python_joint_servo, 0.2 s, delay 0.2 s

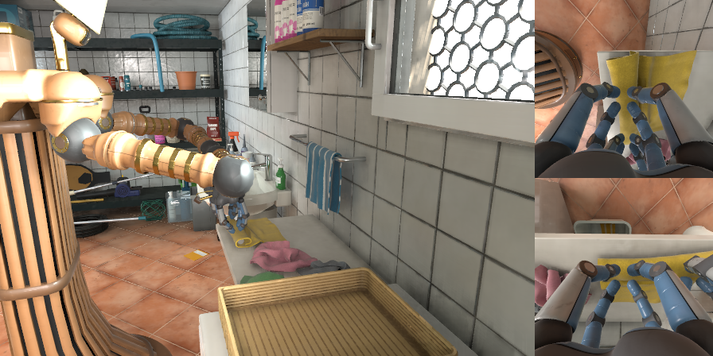R joints 34 80 -100 124 64 -88 49, 562 -45 65, 20 -1 -98, 72 67 15, 25, tips 0 -22 179, 22 0 179, 0 22 179, -23 0 178. L joints 41 82 -102 127 64 -85 -49, 560 90 65, 20 0 -98, 72 67 15, 25, tips 0 22 179, 23 0 179, 0 -22 179, -22 0 179. Torso joints 280. Base. Camera 264 -1393 611, 29 92 -25, 95 -31 -1
right.servo_j([0.601, 1.392, -1.744, 2.166, 1.115, -1.542, 0.855])
right.gripper.move(0.025)
right.move_thumb(0.000, -0.022, 0.179)
right.move_index(0.022, 0.000, 0.179)
right.move_middle(0.000, 0.022, 0.179)
right.move_ring(-0.023, 0.000, 0.178)
left.servo_j([0.714, 1.423, -1.774, 2.218, 1.122, -1.490, -0.860])
left.gripper.move(0.025)
left.move_thumb(0.000, 0.022, 0.179)
left.move_index(0.023, 0.000, 0.179)
left.move_middle(0.000, -0.022, 0.179)
left.move_ring(-0.022, 0.000, 0.179)
torso.move(0.280)
base.move(0.000, 0.000, 0.000)

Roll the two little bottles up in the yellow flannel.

right.servo_j([0.603, 1.374, -1.768, 2.177, 1.086, -1.539, 0.870])
right.move_thumb(0.000, -0.022, 0.178)
right.move_middle(0.000, 0.023, 0.179)
left.servo_j([0.721, 1.405, -1.803, 2.241, 1.089, -1.489, -0.837])
left.move_index(0.023, 0.000, 0.180)
left.move_middle(0.001, -0.023, 0.179)
left.move_ring(-0.023, 0.000, 0.179)
